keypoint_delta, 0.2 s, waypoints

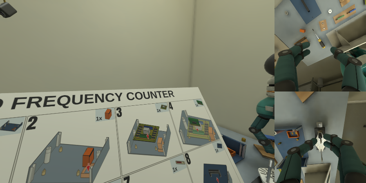R 385 187 227, 2 100 -4, 37 -4 -93, 16, tips 0 -17 146, 12 16 147, -12 16 146. L -295 -38 145, -1 100 0, 97 1 -22, 55, tips 0 37 145, 12 -36 147, -12 -36 147. Base. Camera 279, 0 11 99, 100 0 0

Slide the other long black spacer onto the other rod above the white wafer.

R501470499496500506500500498t500500499m500500500 L500500501495500498505500498t500500500i500500500m500500500 B500500500
